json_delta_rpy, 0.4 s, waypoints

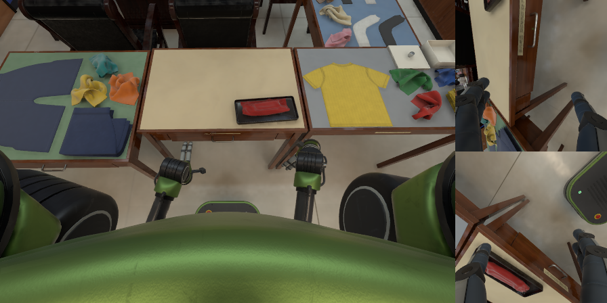R 372 -301 883, 26 0 -97, -75 64 -20, 126, tips 0 -75 146, 12 74 147, -12 74 146. L 352 171 857, 70 1 -71, -71 -1 -70, 126, tips 0 75 145, 12 -74 146, -12 -74 146. Base. Head 0 69. Camera 87 0 1638, 36 0 -93, 0 -100 0

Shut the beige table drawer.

{"right": {"thumb": {"thumb_x": 0.0, "thumb_y": 0.3, "thumb_z": -0.1}, "index": {"index_x": 0.0, "index_y": -0.2, "index_z": -0.4}, "middle": {"middle_x": 0.0, "middle_y": -0.6, "middle_z": 0.0}}, "left": {"position": {"x": -6.3, "y": 17.5, "z": 25.6}, "rotation": {"roll": 0.0, "pitch": -0.8, "yaw": 0.0}, "thumb": {"thumb_x": 0.0, "thumb_y": -0.1, "thumb_z": 0.1}, "index": {"index_x": 0.0, "index_y": -0.6, "index_z": 0.1}, "middle": {"middle_x": 0.0, "middle_y": 0.1, "middle_z": 0.1}}, "base": {"forward": -0.1, "left": 0.0, "turn_left": 0.0}}
